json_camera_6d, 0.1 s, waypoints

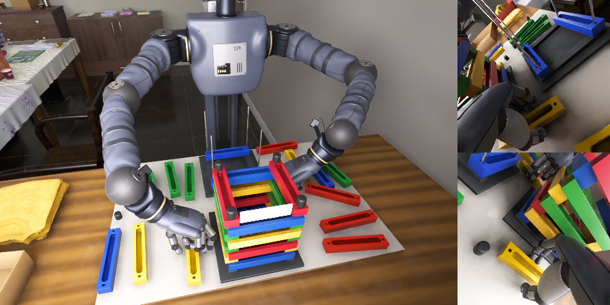R -87 221 597, 4 90 43, 98 -11 14, 41, tips 15 19 124, 23 75 126, 6 75 125, -10 40 66, -22 39 59. L 169 112 737, 0 80 60, 99 -9 11, 32, tips 15 -23 124, 24 -70 126, 6 -71 126, -10 -41 66, -22 -39 59. Base. Camera 564, 0 -79 -61
{"right": {"position": [-0.087, 0.221, 0.597], "rotation": [-0.174, -0.419, 0.891, 0.984, -0.111, 0.140], "gripper": 0.041, "thumb": [0.015, 0.019, 0.124], "index": [0.023, 0.075, 0.126], "middle": [0.006, 0.075, 0.125], "ring": [-0.010, 0.040, 0.066], "little": [-0.022, 0.039, 0.059]}, "left": {"position": [0.169, 0.112, 0.737], "rotation": [-0.145, -0.595, 0.791, 0.989, -0.091, 0.113], "gripper": 0.032, "thumb": [0.015, -0.023, 0.124], "index": [0.024, -0.070, 0.126], "middle": [0.006, -0.071, 0.126], "ring": [-0.010, -0.041, 0.066], "little": [-0.022, -0.039, 0.059]}, "base": [0.000, 0.000, 0.000]}

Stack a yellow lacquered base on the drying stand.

{"right": {"position": [-0.087, 0.221, 0.597], "rotation": [-0.163, -0.416, 0.895, 0.986, -0.107, 0.130], "gripper": 0.042, "thumb": [0.015, 0.019, 0.124], "index": [0.023, 0.075, 0.126], "middle": [0.006, 0.076, 0.126], "ring": [-0.010, 0.040, 0.066], "little": [-0.021, 0.039, 0.059]}, "left": {"position": [0.169, 0.112, 0.738], "rotation": [-0.145, -0.592, 0.793, 0.989, -0.092, 0.112], "gripper": 0.009, "thumb": [0.016, -0.030, 0.124], "index": [0.023, -0.064, 0.125], "middle": [0.006, -0.065, 0.125], "ring": [-0.010, -0.041, 0.067], "little": [-0.021, -0.039, 0.058]}, "base": [0.000, 0.000, 0.001]}
